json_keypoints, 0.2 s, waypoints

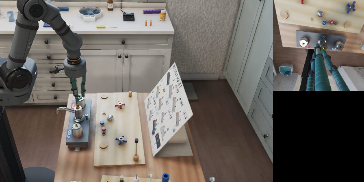R 371 8 180, 1 1 -100, 76 -64 0, 32. Base. Camera 532 -1168 1093, 9 79 -60, 100 -8 4
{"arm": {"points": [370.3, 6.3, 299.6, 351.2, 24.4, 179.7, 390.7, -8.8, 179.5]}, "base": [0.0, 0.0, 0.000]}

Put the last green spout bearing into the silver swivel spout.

{"arm": {"points": [368.2, -18.5, 296.6, 350.3, -3.0, 176.7, 386.4, -33.0, 176.6]}, "base": [-0.1, 0.0, 0.000]}
